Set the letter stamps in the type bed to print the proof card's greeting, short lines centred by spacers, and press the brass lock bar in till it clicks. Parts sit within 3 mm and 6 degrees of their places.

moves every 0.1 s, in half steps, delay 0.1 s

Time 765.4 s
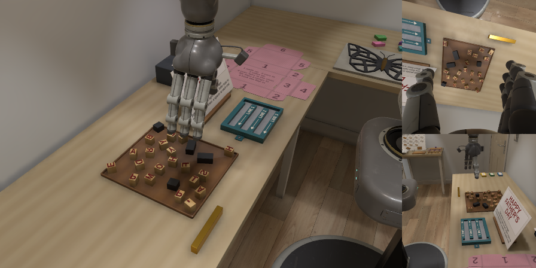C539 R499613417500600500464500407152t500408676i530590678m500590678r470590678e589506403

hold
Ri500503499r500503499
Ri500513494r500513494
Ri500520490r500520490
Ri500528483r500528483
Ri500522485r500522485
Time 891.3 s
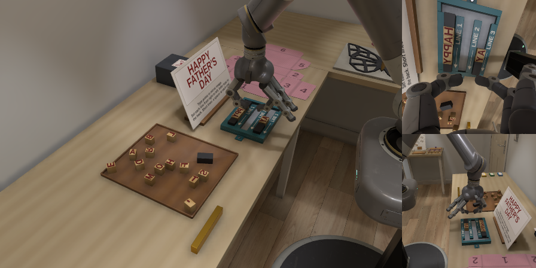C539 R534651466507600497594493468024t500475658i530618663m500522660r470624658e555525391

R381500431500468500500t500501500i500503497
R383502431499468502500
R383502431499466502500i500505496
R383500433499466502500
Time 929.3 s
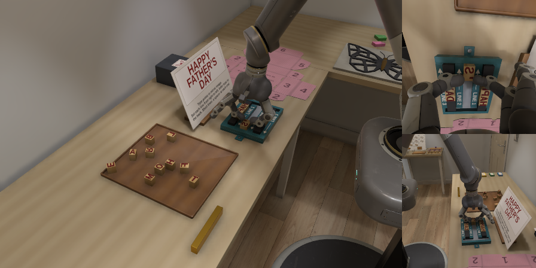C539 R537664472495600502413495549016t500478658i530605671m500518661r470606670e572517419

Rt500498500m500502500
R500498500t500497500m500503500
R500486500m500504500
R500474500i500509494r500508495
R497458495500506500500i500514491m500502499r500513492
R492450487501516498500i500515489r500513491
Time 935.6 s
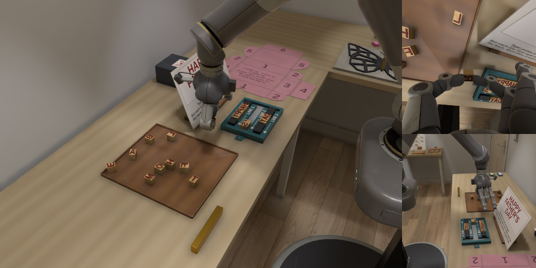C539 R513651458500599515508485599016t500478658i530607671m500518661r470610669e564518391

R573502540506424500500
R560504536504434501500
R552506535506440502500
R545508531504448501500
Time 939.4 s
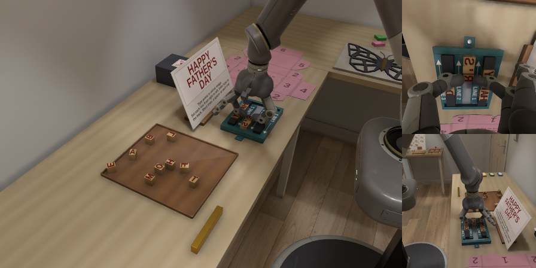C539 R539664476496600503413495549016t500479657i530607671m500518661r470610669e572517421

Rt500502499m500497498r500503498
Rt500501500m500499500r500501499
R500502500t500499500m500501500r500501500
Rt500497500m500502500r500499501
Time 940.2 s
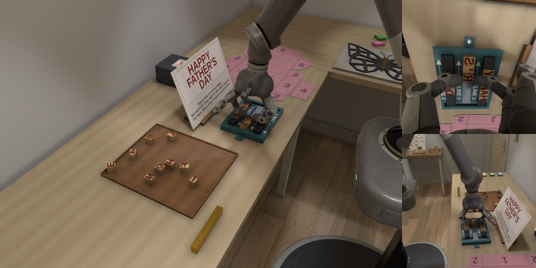C539 R539663476496600503413495549022t500476657i530607671m500521661r470610669e574516420

R495448484500512500500t500500501i500512491r500510493
R484454464500528500500i500511492m500500499r500511491
R474468443498546499500i500510492r500509492
R462484429498558499500r500507494
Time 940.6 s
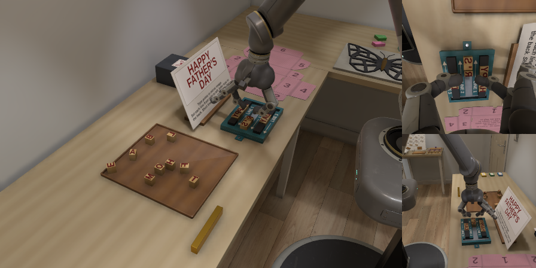C539 R537654472495600504419494559023t500475658i530614666m500522661r470617663e578512414

R449494423500564500500i500507493
R437500421501570498500
R427500424498572499500i500504496e456518434
R416500429498572499500e450526434
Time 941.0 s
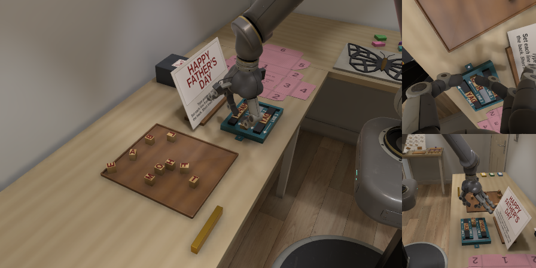C539 R527651456498600505456494590023t500475658i530620661m500522660r470625657e575512401

R407500430500572500500i500505496e447534435
R397500436500572500500i500505496e441542435
R389500440499572502500e436552438
R379500445499572502500
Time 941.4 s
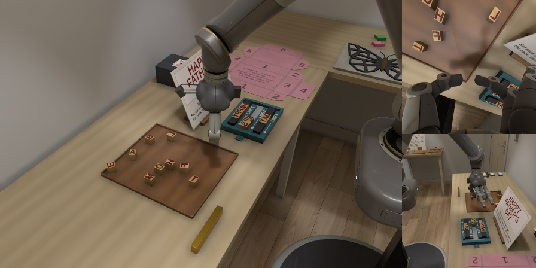C539 R503651439501600505518495598023t500475658i530624658m500522660r470625657e559523382

R370500448499570502500
R365502455500566500500
R367502462500564500500
R376502469499558502500
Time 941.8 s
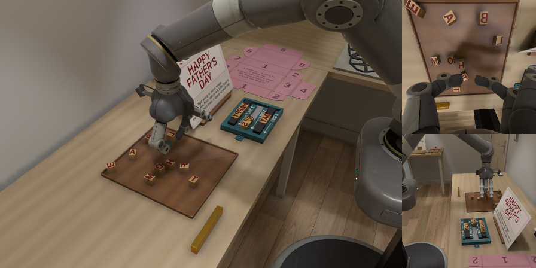C539 R475651428505600504565494576023t500475658i530624658m500522660r470625657e543542373

R390502478499548504500
R398500484499542504500
R406500487499538502500
R413502491499534502500
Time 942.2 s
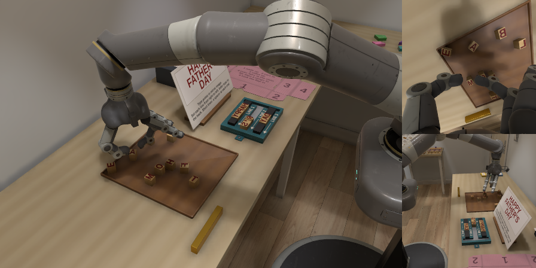C539 R450651422506600503588494546023t500475658i530624658m500522660r470625657e531561378

R434504496499526502500
R468502500
R491500503499504504500
hold
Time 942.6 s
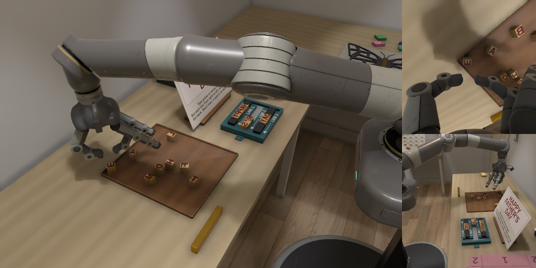C539 R439652420506600502594493532023t500475658i530624658m500522660r470625657e526570384

hold
hold
hold
hold
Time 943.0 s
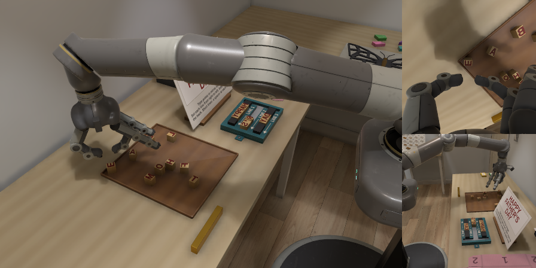C539 R439652420505600502595495532023t500475658i530624658m500522660r470625657e526570384

hold
R498510506
R499522510
R498536514500498500500
R496544513
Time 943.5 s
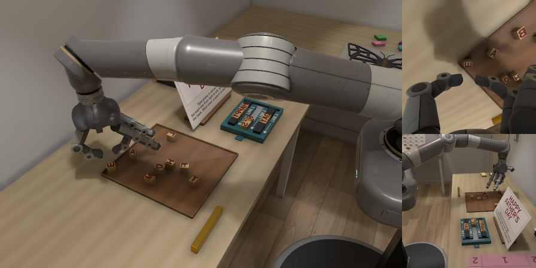C539 R438656421505600502595494532023t500475658i530624658m500522660r470625657e525572385

R496546511
R498542508
R499526504502500501500
R499512502t500504500i500501499m500496500
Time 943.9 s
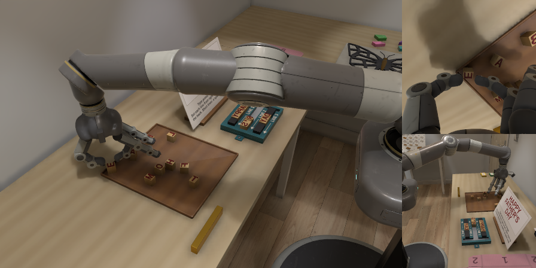C539 R438664424505600502594494533023t500475658i530624658m500522660r470625657e524576387

R500504500500500500500t500505500m500495500
Rt500505500
R501500498t500504500m500495500
Rt500500499i500501499m500498499r500499501
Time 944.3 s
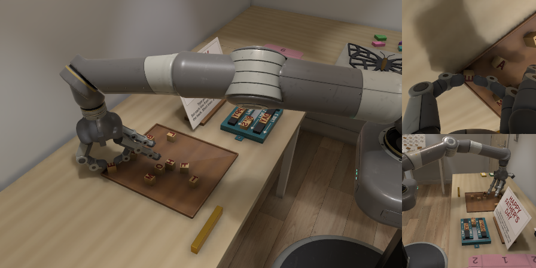C539 R438666424506600502594494533017t500479658i530623659m500519660r470625657e524577387

Rt500500498i500498502m500496497r500496504
Ri500495504r500493506
Rt500503499i500494504m500495498r500493506
Ri500495504r500494505
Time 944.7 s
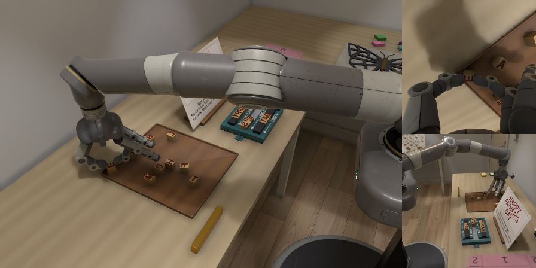C539 R438666423506600502594494533017t500478658i530618663m500518659r470620661e524577387

R500498500
R500484500
R502468501
R504448501i500501499r500498501
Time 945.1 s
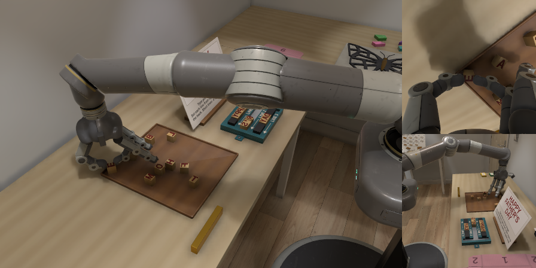C539 R438665423506600502594494533016t500479658i530613667m500518660r470615665e524577387

R510438503500496500500
R534444506501486498500
R564460510501476496500r500496502e530430457
R586478513501466496500r500495503e539422449
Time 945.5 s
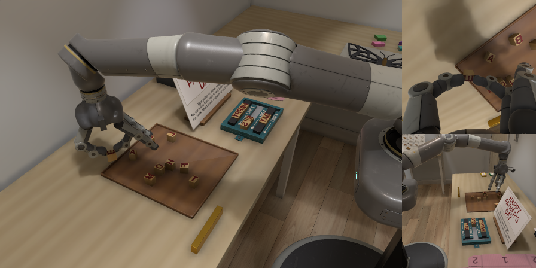C539 R443652425506600503592494539016t500479658i530610669m500518660r470613666e529563381

R600492517503460497500r500494504
R607500519503458497500
R618500525504450495500
R626500532504444493500
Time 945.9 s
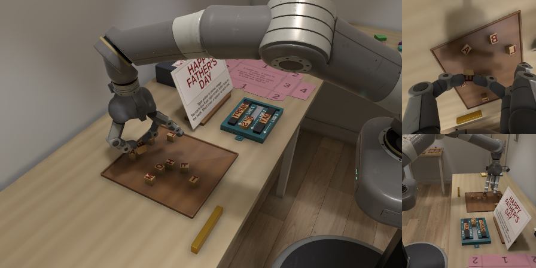C539 R462650428505600505578492562016t500479658i530610669m500518660r470607670e537549375

R633500538504440493500
R635500543506434495500
R632500548506432495500
R624500552508432496500
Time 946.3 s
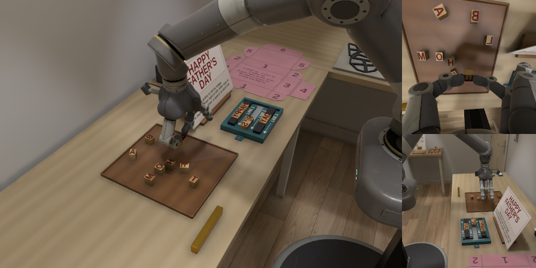C539 R494650437503599512536488593016t500479658i530610669m500518660r470606671e557525378

R614500557507432498500
R606498561507432498500
R597498564507434498500
R586500565506436500500
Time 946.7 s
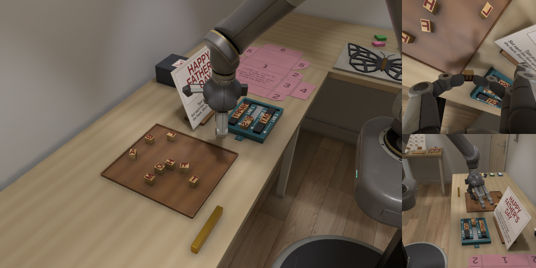C539 R519650451496598517484482597016t500479658i530610669m500518660r470606671e574512391

R570502562504442499500
R555504557504450501500e535488549
R546506554504454501500e523494539
R541508551504458501500e514498540
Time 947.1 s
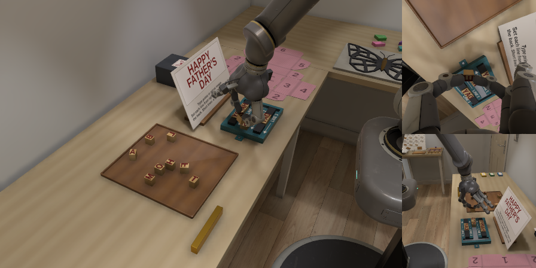C539 R533651464488598517445479581016t500479658i530610669m500518660r470606671e583508403

R532512550504462501500e508502542
R528514551504462501500e503506545
R527516548501464503500e500508546
R522518543501468503500
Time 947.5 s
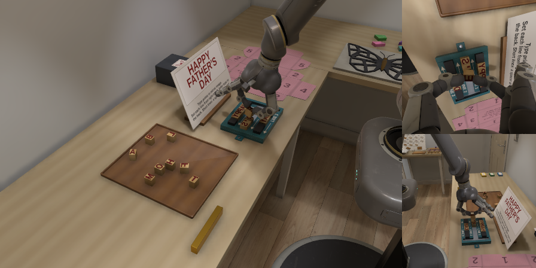C539 R540654475482597515424477561016t500479658i530610669m500518660r470606671e584509413

R514518534501474503500
R507516517502486501500
R503510505
R500504500500498500500
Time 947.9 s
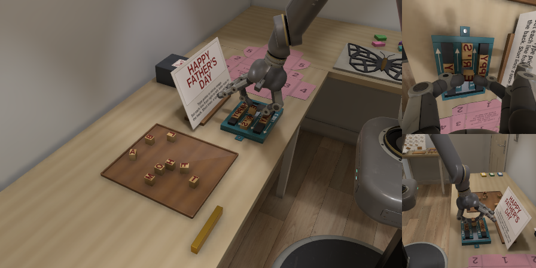C539 R543657481479597512416475548016t500479658i530610669m500518660r470606671e584511419

R500500500
hold
hold
hold
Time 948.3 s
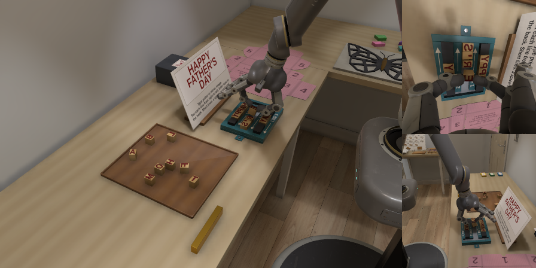C539 R543658481479597512416475548016t500479658i530610669m500518660r470606671e584511420

hold
R499498496
R498498493
R499504496
R501514498
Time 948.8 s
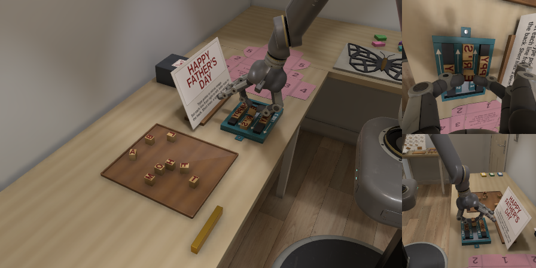C539 R542657480479597512416475548016t500479658i530610669m500518660r470606671e584511419

R500518500
R500516500
R500512500
R502508501
